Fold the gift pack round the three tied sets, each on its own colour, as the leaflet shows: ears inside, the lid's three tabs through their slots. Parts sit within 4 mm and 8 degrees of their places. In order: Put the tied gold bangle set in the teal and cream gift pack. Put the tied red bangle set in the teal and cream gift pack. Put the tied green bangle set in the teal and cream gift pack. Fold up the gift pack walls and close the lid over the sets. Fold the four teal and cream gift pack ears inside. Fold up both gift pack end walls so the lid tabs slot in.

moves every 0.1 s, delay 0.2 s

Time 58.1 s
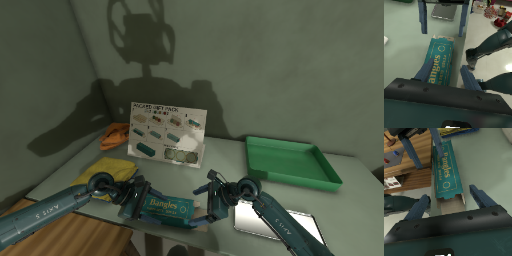C535 R501633315424564508514504599100e589613252 L474629311573568494485507401074e384583259 E495534

R504510497502500500500 L456501517497500505500
R503512498 L453503517500500505500
R502512499 L455506516501500505500
R502512500 L462516513501500505500
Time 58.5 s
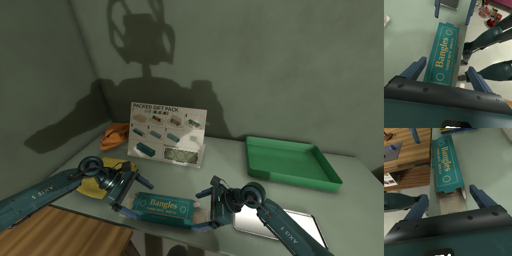C535 R503637314424564510514501599100e591612249 L456629318569572488485498401100e382579260 E495534

R501512500 L471525510
R501513500 L483532505500500502500
R501512500 L492534502
R501507500 L497522500
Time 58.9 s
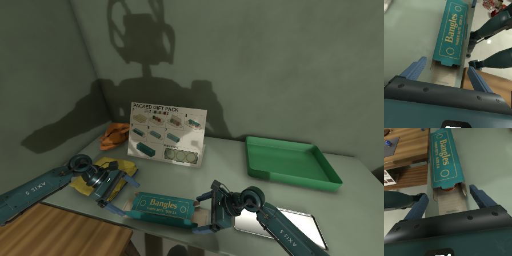C535 R504642314424565510514501599100e590613247 L443639323565575489484499401100e383580261 E495534

L499507500
hold
hold
R490501501
R480503502
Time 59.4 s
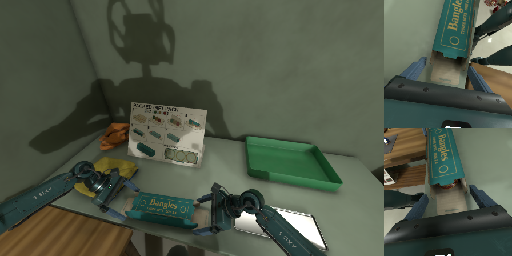C535 R504644314424564510514501599100e590613247 L442645323565575489485499401100e384582261 E495534

R476504503500501500500
R478504503
R486502502
hold
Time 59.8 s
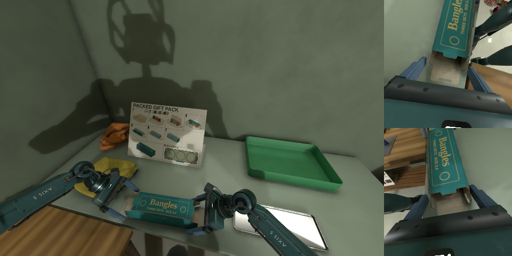C535 R496645315424565511515501599100e584615250 L442645323565576489485499401100e384582261 E495534

hold
hold
R500500500500500500473
hold
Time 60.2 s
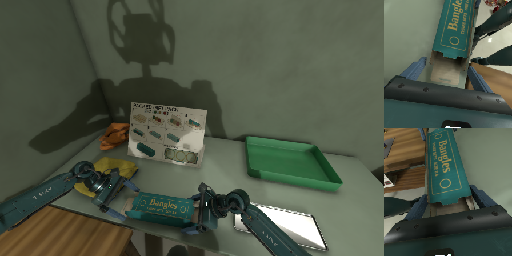C535 R494646315424565511515501599100e583615250 L442645323565576489485499401100e384582261 E495534

hold
hold
hold
hold
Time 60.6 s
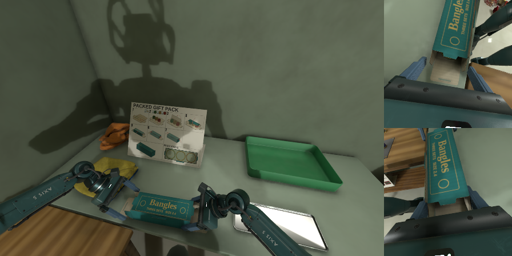C535 R494646315424565511515501599078e583615250 L442645323565576489485499401100e384582261 E495534

hold
R500500500500500500493
hold
hold
hold
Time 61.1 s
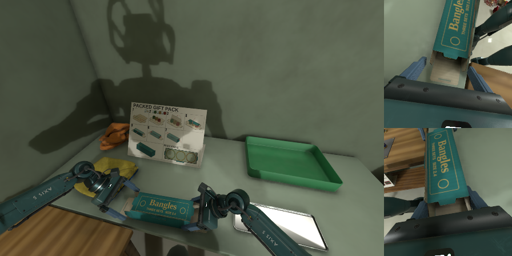C535 R494646315424565511515501599077e583615250 L442645323565576489485499401100e384582261 E495534

hold
R500500500500500500523
hold
hold
hold
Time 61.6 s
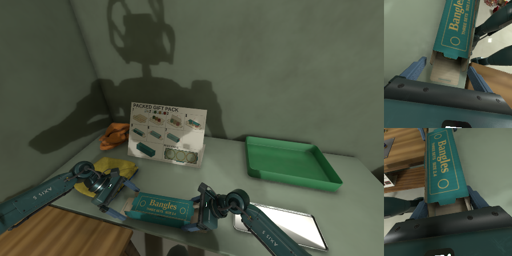C535 R494646315424565511515501599085e583615250 L442645323565576489485499401100e384582261 E495534

hold
hold
R506499499
R515497498e510498493
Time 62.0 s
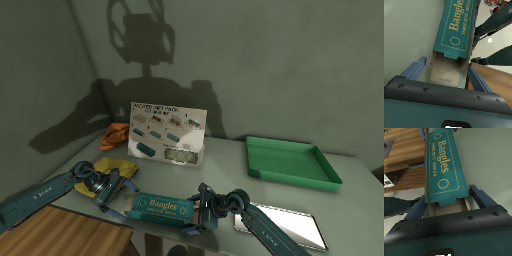C535 R494646315424565511515501599100e583615250 L442645323565576489485499401100e384582261 E495534

R522497497e515497490
R524496496
R519497497 L500500500
hold
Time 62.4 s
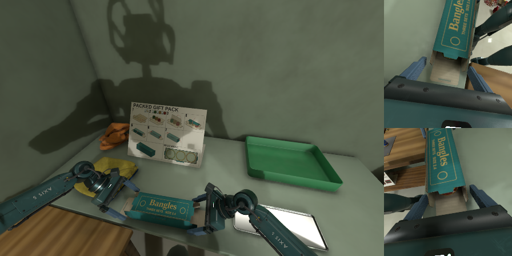C535 R502644314424565511515501599100e589614247 L442644323565576489485499401100e384582261 E495534

hold
hold
R500500500
R500500500500500500460 L500500500500500500460
R500500499501501500460 L500501499500501500460
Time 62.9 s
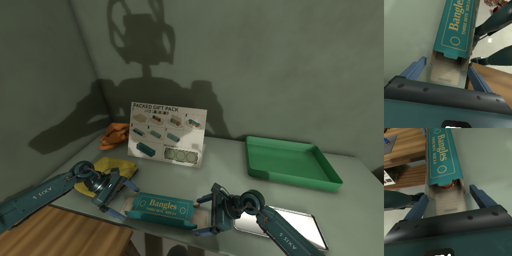C535 R504644314424564511515501599100e590613246 L442644323565576489485499401100e384582261 E495534

R500500499501502500460 L500502499499502499460
R501500499501501500460 L500501499499501499460
R500500500501500500460 L500500500500500500460
R500500500500500500490 L499500500500500500490
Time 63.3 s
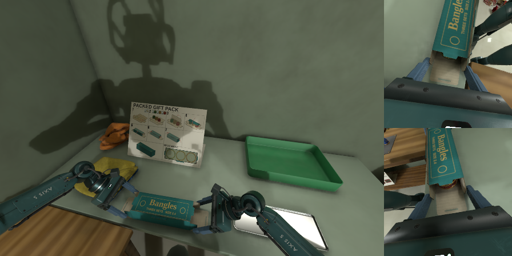C535 R504644313425564512516500599082e590613245 L442645322565575488483498401079e384582261 E495534

R500500500500500500490 L500500500500500500490
R499500500500500500462 L501500501500500500468
R497500500 L503500500
R495500501 L505500499
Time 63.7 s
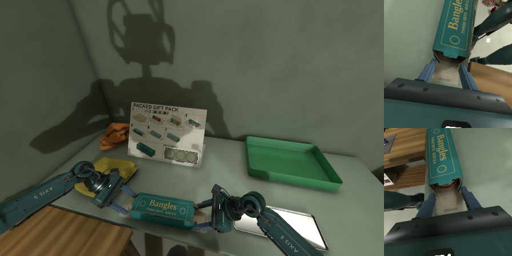C535 R504644313425564513517500599063e591613245 L442645322565575487483498401052e384582261 E495534

R493500501 L507500498
R492500501 L508500499
R493500501 L508500499
R495500501 L505500499
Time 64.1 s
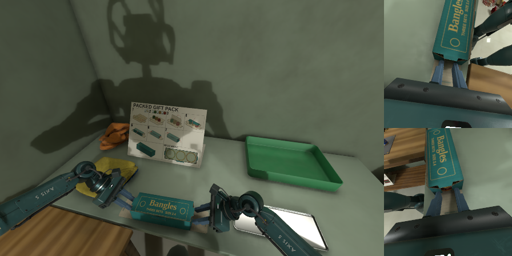C535 R502644314425564513516500599022e589614246 L444645322565575487483498401020e385582262 E495534

L502500499
hold
hold
hold
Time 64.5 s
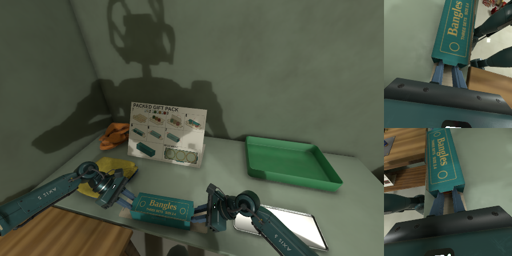C535 R500644314425564513516500599020e588614247 L446645322565575487483498401020e385582262 E495534

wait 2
R512499498499500494524 L489500502501500505524
R524498496497500488500 L478500504502501511500
R523500496497500485500 L478500504503501514500
R516503497497499484500 L483502503503501514500
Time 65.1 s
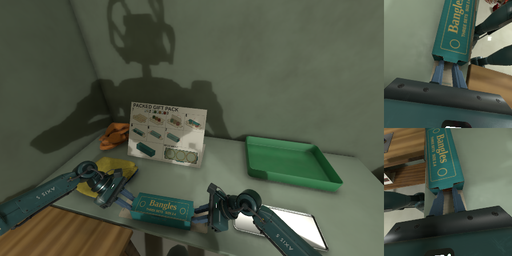C535 R505643313430571512517500599031e591613248 L441645323559580488483498402029e384581262 E495534

R512504498497499483500 L487503503502501514500
R510503499497499482500 L489503502502501514500
R509503499496499483500e490500519 L490502502502501514500
R509503498496499483500e488500518 L490503502502501515500
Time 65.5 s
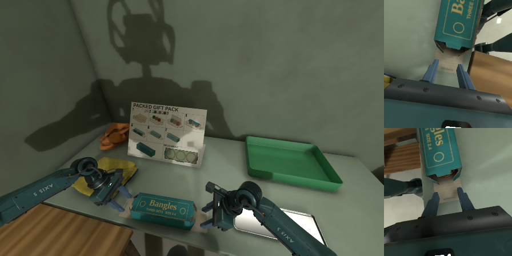C535 R511645312447585508516500599044e592611252 L436646324543590490482498402044e383578263 E495534

R509503498497499483500 L491502502502501515500
R509503499497499483500 L491502502502501514500
R509503499496499483500e491494524 L491502502502501514500
R509502498496499483500e494490528 L491503501502501514500
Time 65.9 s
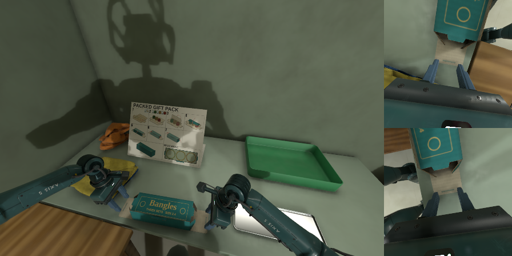C535 R515646311473596502515502599044e586610262 L431647325520598493480497402044e383576266 E495534

R509502498497498483500e494488528 L491502502502501514500
R509501499497498484500e493489525 L491501501502501514500
R505500500498499490500e495493516 L495500501501501509500
Re498497506
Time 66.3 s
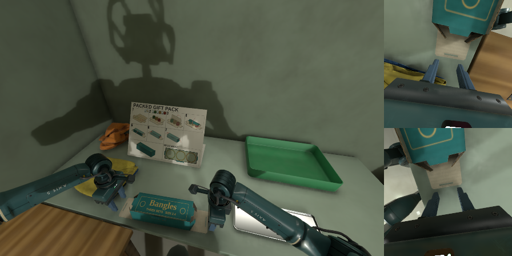C535 R519647311499600497513503599044e584606274 L427648325499600496479496402044e385575268 E495534

hold
R500500500500500500500
L500501500
hold
R498503499 L501503499
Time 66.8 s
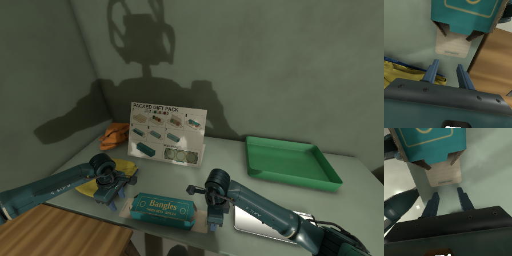C535 R519647311502600496513503599044e583605275 L427648325497600496479495402044e385575269 E495534

R497508499e500499502 L503508497
R497510499500500499500e501497504 L503511497
R499507500e502496505 L502508498
R498504500e502496505 L502504500500500499500
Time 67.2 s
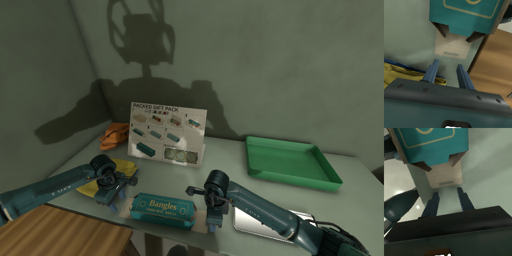C535 R519649311502600496513503599044e583605276 L427650325497600496479495402044e386576269 E495534

R496503500e501496505 L504503499
R494503501e499496506 L506503499
R492503501e498497507 L508503499
R492503501e498498505 L507503498
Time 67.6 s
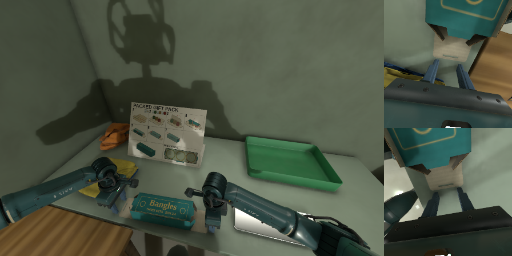C535 R518650311504600497514502599044e584603279 L428651325497600497479496402044e386577269 E495534

hold
hold
hold
R496500500505499501500e505497502 L504501499504501498500
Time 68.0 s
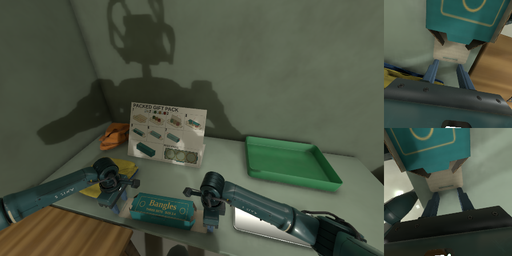C535 R517650311504600497514502599044e583602280 L429651325496600497480496402044e386577269 E495534

R497499499509499501500e509493504 L502499499509501497500
R497497499508502501500 L502498499508497497500
R496498499504506501500e502496504 L502498499504494498500
R497496500499505501500e500493508 L503496499499495499500
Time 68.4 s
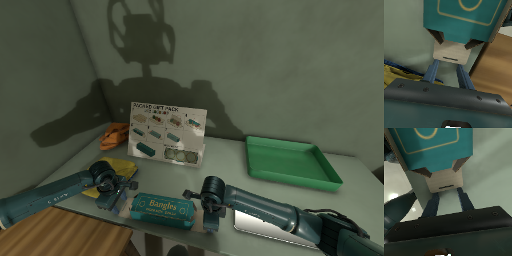C535 R517649311505600507516493598044e586600281 L429651324498600506482506402044e383576265 E495534

R496492501495502502500e499492510 L505493499495499500500
R494490501494498502500 L508490499494502500500
R492489501495497502500 L509489499495503499500
R491489502498498502500 L510489499497502499500
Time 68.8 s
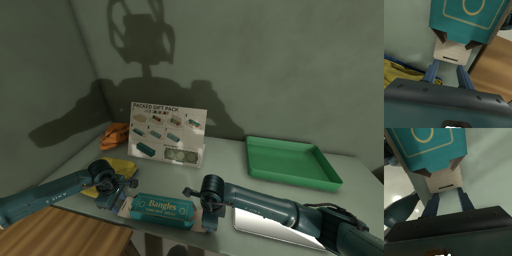C535 R517647311505600503520496598044e586598284 L429648324497600503485502401044e384576266 E495534

R491490502 L511491499
R490491502500500502500 L511492499
R490492502 L511493499
R490494502 L511495499
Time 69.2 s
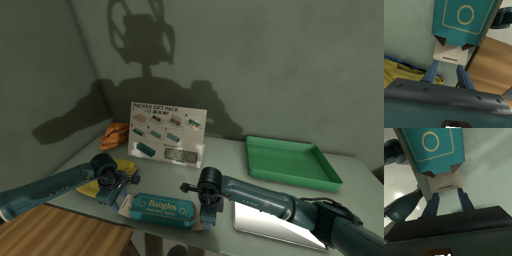C535 R514642311504600499517500599044e583596287 L431643324496600499483499401044e385574269 E495534

R491496501e495495507 L509496499
R492496501e496492509 L508497499
R493497501e496493507 L507498499
R494498501e495497505 L507498499
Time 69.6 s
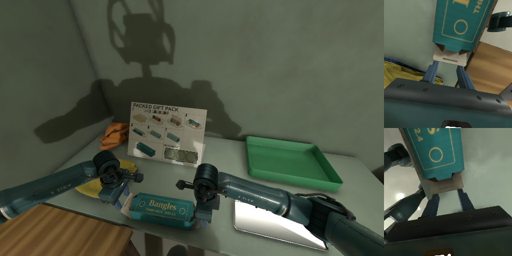C535 R511640312503600500517500599044e581595289 L435641323497600499483499401044e385574270 E495534

R494499501 L507499499
R494500501 L507499499
R493499501 L507499499
R492499502 L507499499
